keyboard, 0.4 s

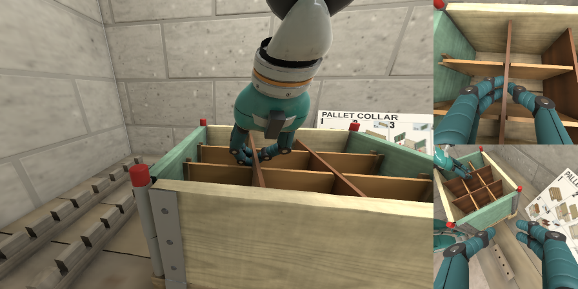R 454 -23 183, -52 74 42, 62 0 78, 34, tips 0 -26 145, 12 25 147, -12 25 147. L 71 116 251, 3 84 54, 99 5 -12, 0, tips 0 9 145, 12 -8 146, -12 -8 146. Base. Head 3 20. Camera 1076, 0 34 94, 100 0 0

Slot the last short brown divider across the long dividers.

L> f12 s1 thumb 0 29 20 index 0 -25 15 middle 0 -23 14
